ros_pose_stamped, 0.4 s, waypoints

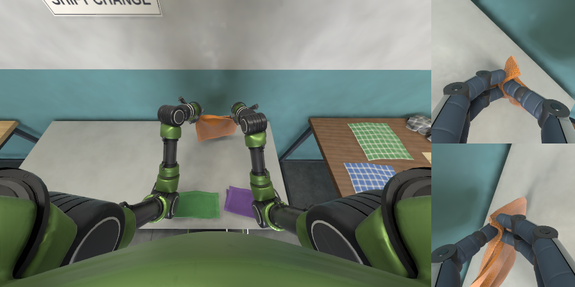R 591 -107 1078, 50 0 -86, -78 -44 -45, 0, tips 0 -14 144, 12 0 146, -12 1 145. L 591 100 1077, 47 -1 -88, 52 -81 29, 0, tips 0 8 144, 12 -5 146, -12 -5 146. Base. Head 0 60. Camera 100 0 1657, 50 0 -87, 0 -100 0
right_pose: {position: {x: 0.5907, y: -0.1070, z: 1.0777}, orientation: {x: -0.819, y: 0.511, z: -0.223, w: 0.137}}
right_gripper: {position: 0.0000}
right_thumb: {thumb_x: 0.0000, thumb_y: -0.0142, thumb_z: 0.1437}
right_index: {index_x: 0.0115, index_y: 0.0002, index_z: 0.1459}
right_middle: {middle_x: -0.0115, middle_y: 0.0013, middle_z: 0.1449}
left_pose: {position: {x: 0.5911, y: 0.1004, z: 1.0772}, orientation: {x: 0.922, y: 0.301, z: 0.230, w: 0.080}}
left_gripper: {position: 0.0000}
left_thumb: {thumb_x: 0.0000, thumb_y: 0.0084, thumb_z: 0.1445}
left_index: {index_x: 0.0115, index_y: -0.0049, index_z: 0.1465}
left_middle: {middle_x: -0.0115, middle_y: -0.0049, middle_z: 0.1458}
base: {forward: 0.0000, left: 0.0000, turn_left: 0.000}
head: {pan: -0.001, tilt: 1.047}

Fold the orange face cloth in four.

right_pose: {position: {x: 0.5907, y: -0.1077, z: 1.0776}, orientation: {x: -0.819, y: 0.511, z: -0.223, w: 0.136}}
right_thumb: {thumb_x: 0.0000, thumb_y: 0.0155, thumb_z: 0.1267}
right_index: {index_x: 0.0115, index_y: -0.0242, index_z: 0.1306}
right_middle: {middle_x: -0.0115, middle_y: -0.0208, middle_z: 0.1316}
left_pose: {position: {x: 0.5910, y: 0.1012, z: 1.0771}, orientation: {x: 0.922, y: 0.302, z: 0.231, w: 0.079}}
left_thumb: {thumb_x: 0.0000, thumb_y: -0.0224, thumb_z: 0.1235}
left_index: {index_x: 0.0115, index_y: 0.0213, index_z: 0.1305}
left_middle: {middle_x: -0.0115, middle_y: 0.0205, middle_z: 0.1311}
base: {forward: 0.0001, left: 0.0001, turn_left: 0.000}
